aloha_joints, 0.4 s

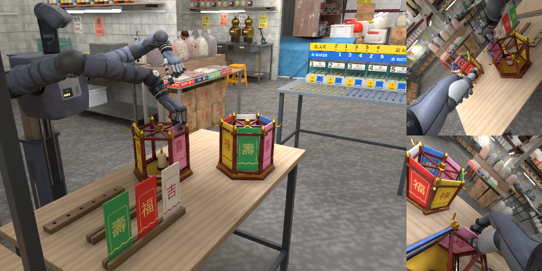R joints 108 9 -115 79 70 -67 88, 650 -11 229, 5 -2 -100, 98 -18 5, 0, tips 13 40 124, 24 54 125, 7 54 125, -10 43 55, -22 42 51. L joints 140 82 -118 116 103 -70 3, 454 333 352, 0 0 -100, -86 51 0, 0, tips 64 -96 80, 22 -63 93, 5 -64 98, -12 -60 93, -30 -54 80. Torso joints 728. Base. Camera 1205 -1152 652, -34 87 -34, 93 36 -1
[2.451, 1.431, -2.064, 2.018, 1.802, -1.217, 0.059, 0.00, 0.064, -0.096, 0.080, 0.022, -0.063, 0.093, 0.005, -0.064, 0.098, -0.012, -0.060, 0.093, -0.030, -0.054, 0.080, 1.885, 0.160, -2.006, 1.387, 1.230, -1.168, 1.535, 0.00, 0.013, 0.040, 0.124, 0.024, 0.054, 0.125, 0.007, 0.054, 0.125, -0.010, 0.043, 0.055, -0.022, 0.042, 0.051, 0.728, 0.000, 0.000, 0.000]

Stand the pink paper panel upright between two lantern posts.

[2.450, 1.428, -2.064, 2.013, 1.804, -1.216, 0.057, 0.00, 0.064, -0.096, 0.080, 0.022, -0.063, 0.093, 0.005, -0.064, 0.098, -0.012, -0.059, 0.093, -0.030, -0.054, 0.080, 1.873, 0.155, -2.018, 1.385, 1.224, -1.155, 1.545, 0.00, 0.016, 0.055, 0.119, 0.022, 0.047, 0.122, 0.005, 0.046, 0.121, -0.010, 0.042, 0.056, -0.022, 0.042, 0.051, 0.728, 0.000, 0.000, 0.000]
